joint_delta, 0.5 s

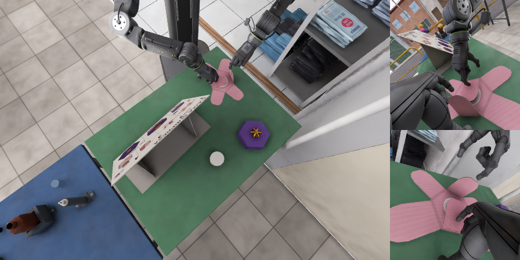R joints 58 30 -73 90 67 -54 -9, 529 -25 815, -1 -2 -100, 46 89 -2, 45, tips 13 0 101, 13 79 102, 5 36 62, -8 34 55, -18 33 50. L joints 62 47 -69 101 82 -53 -9, 522 106 893, -2 -9 -100, -53 84 -7, 45, tips 13 0 101, 13 -79 102, 5 -37 62, -8 -33 55, -18 -33 50. Torso joints 692. Base. Camera 1005 -240 1652, -27 10 -96, 26 96 2

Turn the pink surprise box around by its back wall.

R501492493487497491500501t500499500i500500501m500501500r500500500l500500500 L482494500469524510438501t500500500i501500500m500500500r500500500l500500500 B500500500
